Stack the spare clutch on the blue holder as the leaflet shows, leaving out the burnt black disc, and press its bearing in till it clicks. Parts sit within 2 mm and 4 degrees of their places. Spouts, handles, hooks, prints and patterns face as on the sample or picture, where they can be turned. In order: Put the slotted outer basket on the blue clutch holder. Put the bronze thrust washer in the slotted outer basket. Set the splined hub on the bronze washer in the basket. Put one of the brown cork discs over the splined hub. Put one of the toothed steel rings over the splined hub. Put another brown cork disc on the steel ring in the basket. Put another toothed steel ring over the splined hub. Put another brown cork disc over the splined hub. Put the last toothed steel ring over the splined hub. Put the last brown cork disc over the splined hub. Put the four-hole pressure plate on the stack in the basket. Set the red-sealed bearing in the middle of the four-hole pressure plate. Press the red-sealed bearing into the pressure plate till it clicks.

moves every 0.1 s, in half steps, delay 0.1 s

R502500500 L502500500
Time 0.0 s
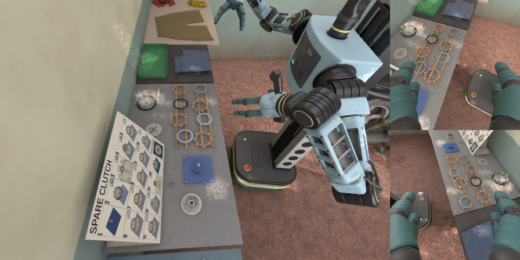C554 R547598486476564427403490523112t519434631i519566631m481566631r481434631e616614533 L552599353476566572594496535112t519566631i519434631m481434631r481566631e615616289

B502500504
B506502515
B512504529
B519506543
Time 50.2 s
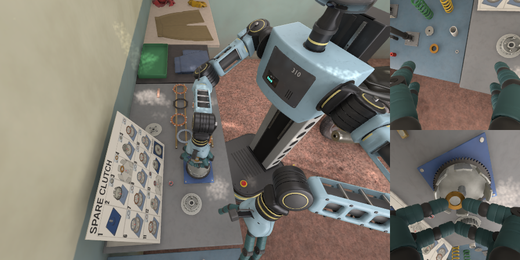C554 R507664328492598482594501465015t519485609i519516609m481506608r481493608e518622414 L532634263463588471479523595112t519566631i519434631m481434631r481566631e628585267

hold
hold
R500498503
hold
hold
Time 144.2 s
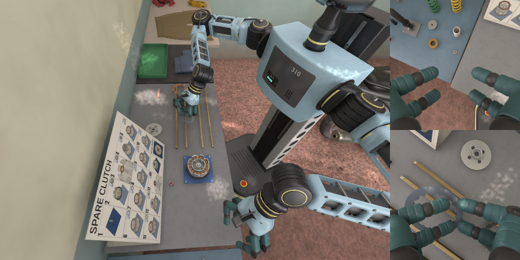C554 R491660388461588474435493576009t519486609i519512608m481511610r481492610e513597477 L532633264464588471458513590041t519528613i519472613m481472613r481528613e627586267

R534502374500496479500
R532504375512498475500
R531506377520498472500
R530508384528500472500
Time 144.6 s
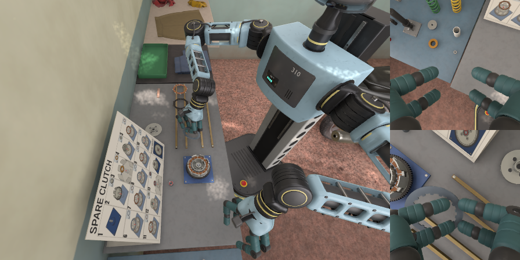C554 R497660365472593474434501575009t519486609i519512608m481511610r481492610e505599454 L532633264464588471458512590041t519528613i519472613m481472613r481528613e627586267

R529508394533500473500
R526510410533500479500
R522510425530500482500
R518510438522500488500
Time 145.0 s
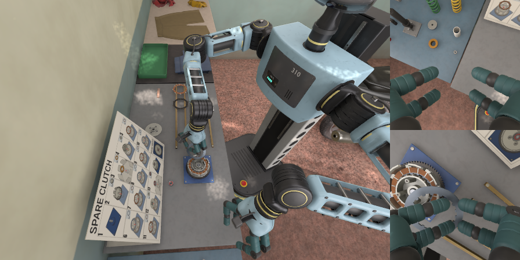C554 R502663345489599494434497575009t519486609i519512608m481511610r481492610e506600425 L532633264464588471458512590041t519528613i519472613m481472613r481528613e627586267

R515508451514500491500
R510506471506500497500
hold
hold
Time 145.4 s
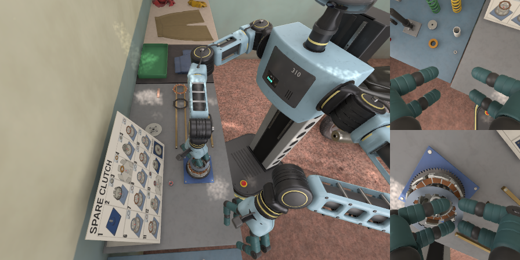C554 R505665335496600505434493575009t519486609i519512608m481511610r481492610e513600409 L532633264464588471458512590041t519528613i519472613m481472613r481528613e627586267

Rt500507495r500509494
hold
hold
hold
R500498503
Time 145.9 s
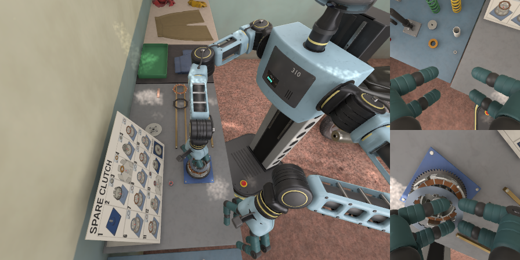C554 R505665335495600505434493575009t519486609i519512608m481511610r481492610e513600409 L532633264464588471458512590041t519528613i519472613m481472613r481528613e627586267

R499498504
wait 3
R499500501500494500500
R496502502500488500500
R496508502
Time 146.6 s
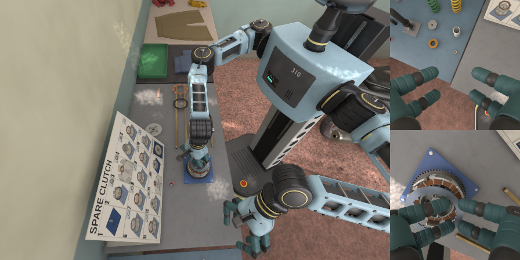C554 R505665335495600505433493574009t519486609i519512608m481511610r481492610e513600409 L532633264464588471458512590041t519528613i519472613m481472613r481528613e627586267

R499514501
R500520503
R500520503i500490492
hold
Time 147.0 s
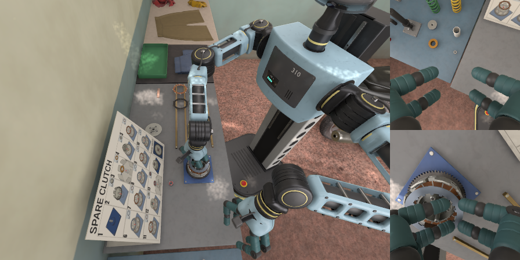C554 R504667335495600505430493571009t519486609i519512608m481511610r481492610e513601408 L532633264464588471458512590041t519528613i519472613m481472613r481528613e627586267

R501504501
hold
hold
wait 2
Rt500506496i500492494m500492495r500507496
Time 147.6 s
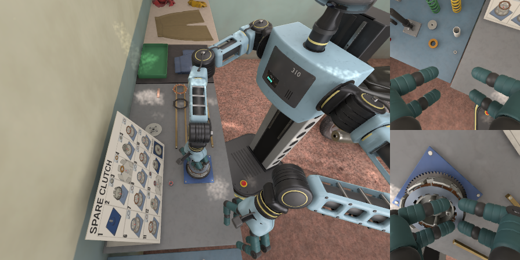C554 R504669335495600505430493571009t519486609i519511608m481511610r481492610e514602408 L532633264464588471458512590041t519528613i519472613m481472613r481528613e627586267

Rt500502499i500497498m500497498r500502499
Rt500499500i500501500m500501500r500499500
Rt500496500i500503500m500504500r500496500
Rt500496500i500504500
Rt500499500r500497500
R500490503m500503500r500494499
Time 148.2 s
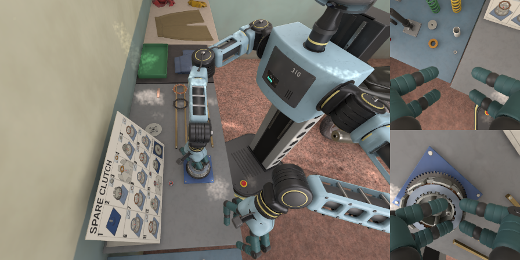C554 R504669335495600505430493571014t519483609i519514608m481514610r481489610e513602408 L532633264464588471458512590041t519528613i519472613m481472613r481528613e627586267

R500480503m500502499
R500466503i500501501
R501458501
R503456503
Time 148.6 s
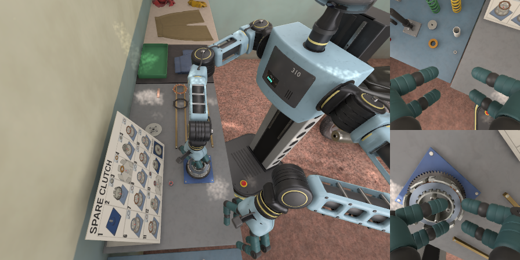C554 R504666335495600505430493571015t519484609i519515608m481516609r481484610e513601408 L532633264464588471458512590041t519528613i519472613m481472613r481528613e627586267

R502462504
R500476503
hold
hold
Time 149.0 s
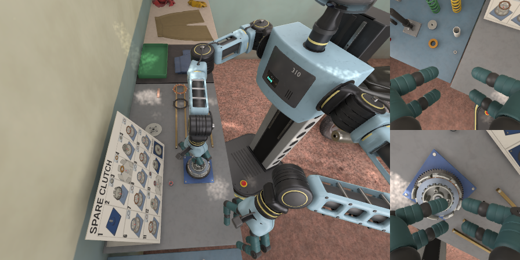C554 R504659335495600504430493571016t519484609i519516609m481517609r481483610e512598409 L532633264464588471458512590041t519528613i519472613m481472613r481528613e627586267

hold
R492498520496498504500t500499500i500501500
R482498540489498509500
R473496562481498515500
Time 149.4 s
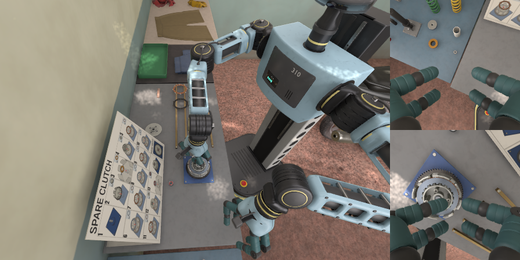C554 R504659336494600504430493571016t519484609i519516609m481517609r481483610e512598410 L532633264464588471458512590041t519528613i519472613m481472613r481528613e627586267

R470496575473496518500
R466496588468496523500
R463498597466496526500
R460498607470496527500
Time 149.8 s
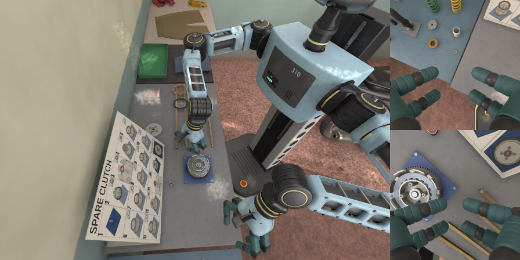C554 R498659348483598488429496570018t519483609i519517609m481517609r481483610e504597430 L532633264464588471458512590041t519528613i519472613m481472613r481528613e627586267

R459498614476496527500
R459498619485498522500
R459500622494498519500
R460500624503500514500
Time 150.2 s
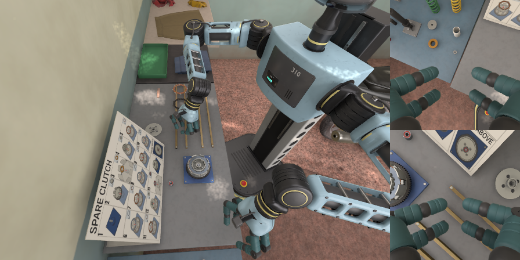C554 R490658367467590472428495569018t519483609i519517609m481517609r481483610e505597458 L532633264464588471458512590041t519528613i519472613m481472613r481528613e627586267

R463500623510500512500
R468502625516502509500
R472504626517502508500
R478506626517502508500
